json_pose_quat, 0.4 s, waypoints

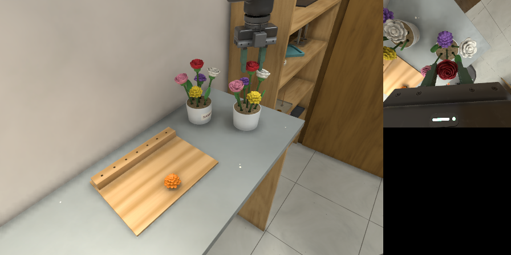R 680 52 225, 0 0 -100, -13 -99 0, 42. Camera 73 385 541, 76 -16 -63, -26 -96 -6
{"arm": {"position": [0.680, 0.052, 0.225], "rotation": [0.000, -0.998, 0.066, 0.000], "gripper": 0.042}}

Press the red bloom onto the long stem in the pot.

{"arm": {"position": [0.680, 0.052, 0.223], "gripper": 0.056}}
